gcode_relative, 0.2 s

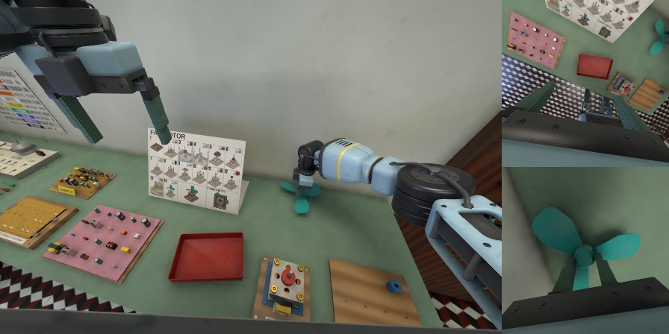R 615 -193 50, -1 -1 -100, -99 15 0, 37. L 377 212 463, 0 0 -100, 0 -100 0, 110. Base. Head 2 42. Camera 145 3 608, 74 3 -67, 3 -100 0

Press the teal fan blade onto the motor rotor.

T1 G91 G1 X-19.6 Y20.5 Z36.6 A0.0 B-0.1 C10.9 S26.9
